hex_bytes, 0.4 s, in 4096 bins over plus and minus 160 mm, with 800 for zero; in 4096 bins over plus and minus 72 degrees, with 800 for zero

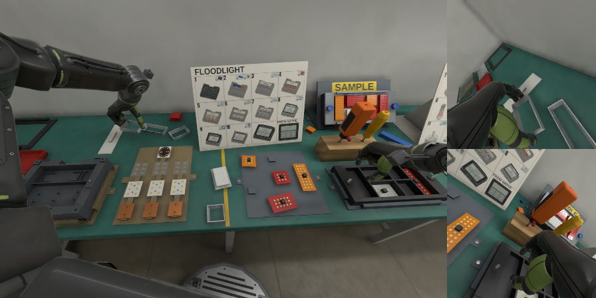R 428 430 301, 0 100 2, 0 -2 100, 27, tips 15 18 124, 15 75 125, 6 43 74, -10 41 66, -22 40 59. L -361 434 519, 0 100 0, 98 0 -21, 74, tips 15 -3 125, 24 -92 126, 6 -92 125, -10 -41 57, -21 -41 52. Base. Head 12 48. Camera 508, 0 74 67, 100 0 0

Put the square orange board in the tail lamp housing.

CA58208058077FD826B708008008008008008008008008008008008008008008007FB7FA7FB8008008006048008008008008008008008008007FC7F07F9800800800800800800800800
